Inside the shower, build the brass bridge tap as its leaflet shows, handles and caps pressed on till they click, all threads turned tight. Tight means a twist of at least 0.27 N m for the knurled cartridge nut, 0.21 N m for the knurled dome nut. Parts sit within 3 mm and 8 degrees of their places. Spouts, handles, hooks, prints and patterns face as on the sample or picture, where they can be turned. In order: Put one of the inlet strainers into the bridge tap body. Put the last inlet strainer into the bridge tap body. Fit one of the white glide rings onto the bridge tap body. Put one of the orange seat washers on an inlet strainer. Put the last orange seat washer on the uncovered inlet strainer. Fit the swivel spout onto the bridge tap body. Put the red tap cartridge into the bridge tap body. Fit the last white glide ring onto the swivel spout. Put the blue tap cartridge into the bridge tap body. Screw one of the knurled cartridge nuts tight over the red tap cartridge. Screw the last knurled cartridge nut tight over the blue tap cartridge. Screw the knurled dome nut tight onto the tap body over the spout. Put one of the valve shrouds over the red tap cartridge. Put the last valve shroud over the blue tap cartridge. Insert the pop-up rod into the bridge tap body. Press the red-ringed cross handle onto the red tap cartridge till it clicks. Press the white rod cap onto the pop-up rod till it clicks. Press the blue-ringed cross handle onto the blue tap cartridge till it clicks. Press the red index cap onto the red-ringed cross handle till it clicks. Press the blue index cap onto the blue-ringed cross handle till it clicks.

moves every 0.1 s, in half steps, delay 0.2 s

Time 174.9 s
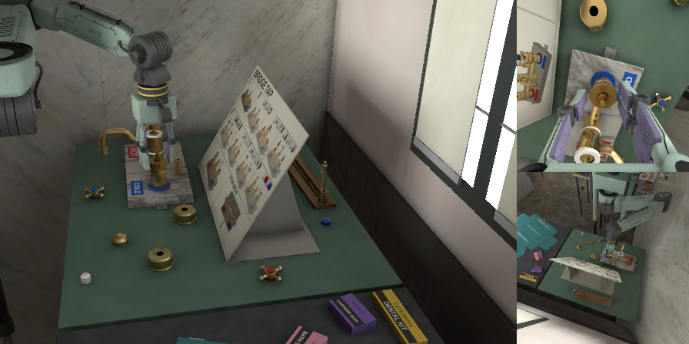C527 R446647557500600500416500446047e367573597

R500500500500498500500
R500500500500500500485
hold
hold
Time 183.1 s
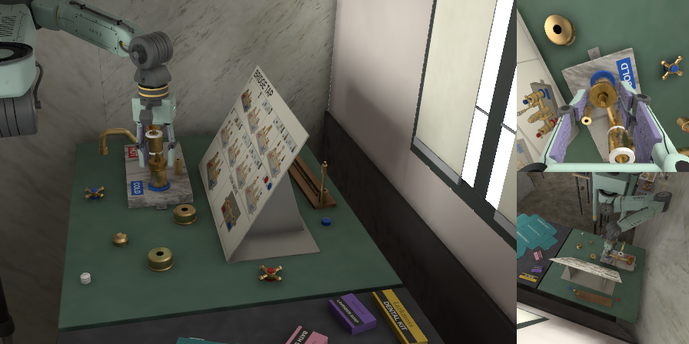C527 R446647557500600500400500499047e367574598

R500500500500396500500
R500500500500432500500
hold
hold
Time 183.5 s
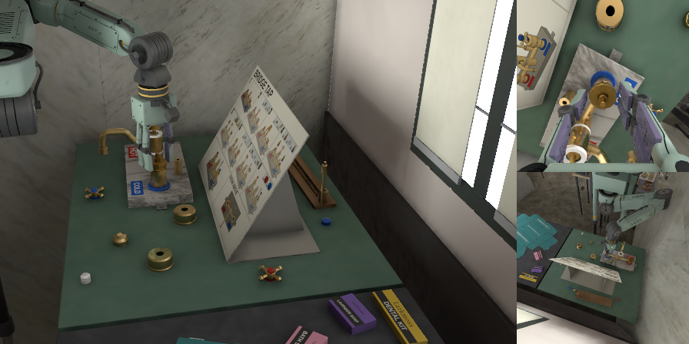C527 R446648557500600500428500430047e367570596

R500500500500500500484
hold
hold
hold
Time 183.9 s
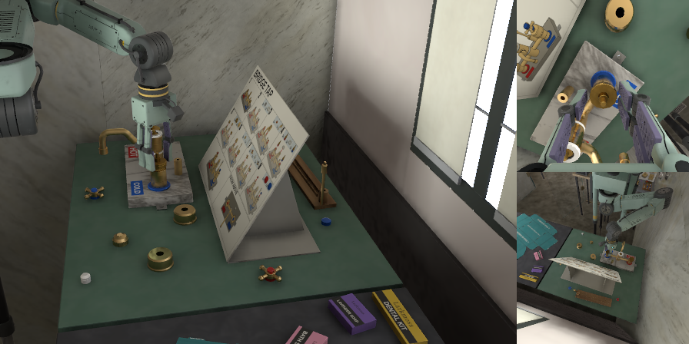C527 R446647557500600500432500427045e367569596

hold
hold
hold
hold
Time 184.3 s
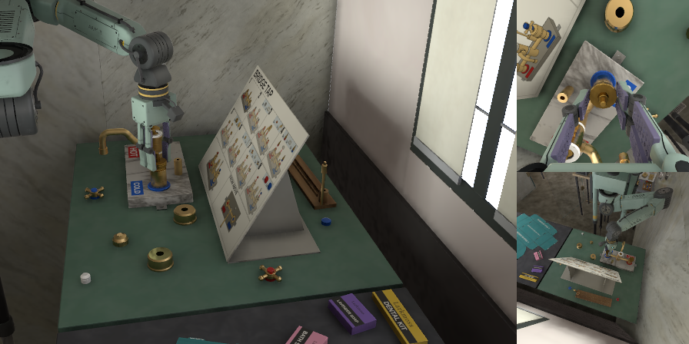C527 R446647557499600500432500427039e367569596

hold
hold
R500500500500544498500e498512504
R500500500500590498500
R500500500500612498490
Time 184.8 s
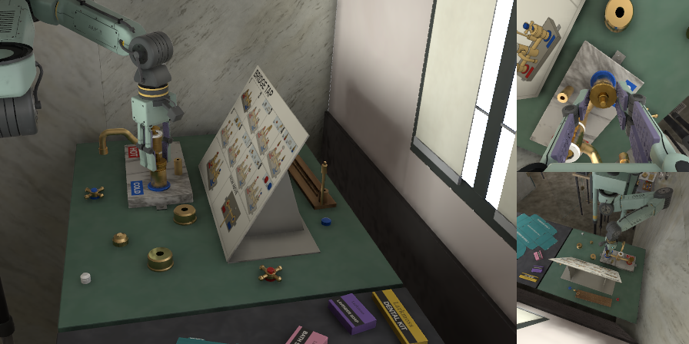C527 R446647557499600500432500427039e367569596

R500500500500608498500e499538512
R500500500500608498500
R500500500500612498500
R500500500500610500500e499540512
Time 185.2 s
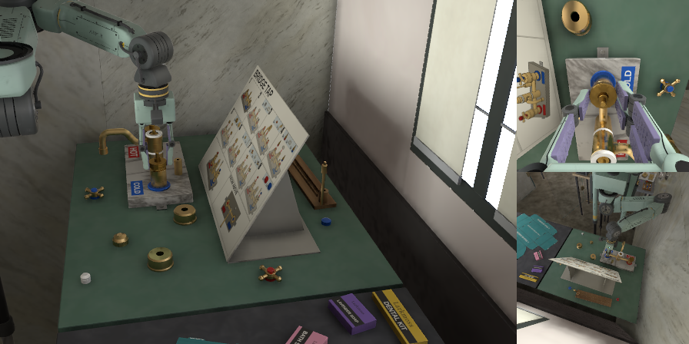C527 R446648557500600500401500488039e367576598

R498500500500610500500e500532508
R498500500500610500500
R498500500500614500500e500534508
R498500502500612500500
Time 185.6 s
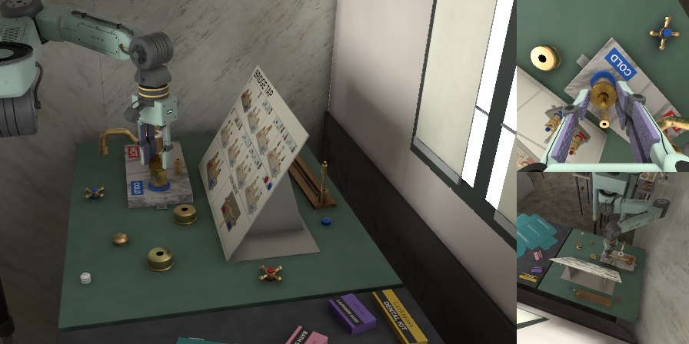C527 R447648557500600500422500562039e368584601

R498500502500612500500e498532506
R498500502500610500500
R500500502500612500500e502528504
R500500502500612500500
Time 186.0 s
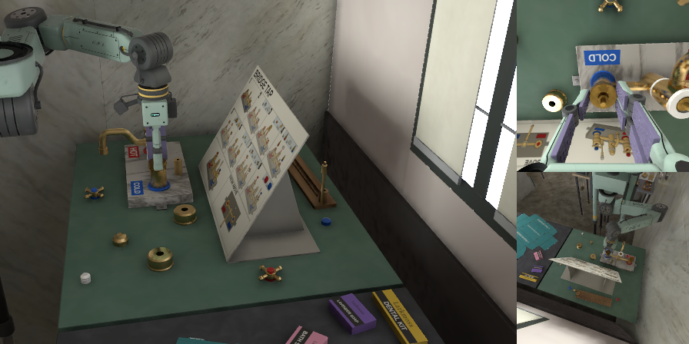C527 R447648556500600500491500600039e369591602

R500500502500610500500
R500500502500612500500e502526504
R500500502500610500500
R500500502500610500500e502512500
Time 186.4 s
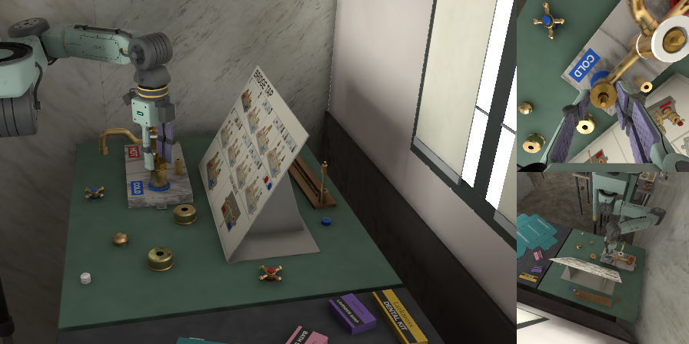C527 R446648556500600500565500576039e369597603

R500500502500614500500e496486500
R500500502500612500500e496486500
R502500502500610500500
R502500502500608500500e506520502
